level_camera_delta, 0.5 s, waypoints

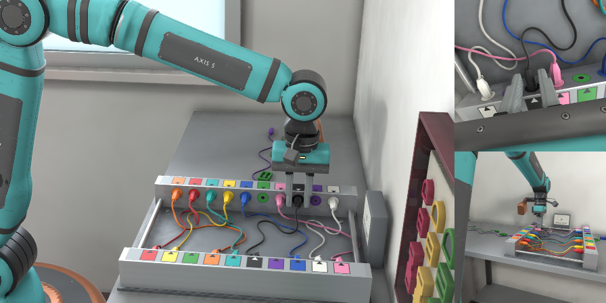R 146 601 1090, 0 100 0, -99 0 11, 24. Camera 651, 0 41 91, 100 0 0

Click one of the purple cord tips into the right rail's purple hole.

R490455508501500500503
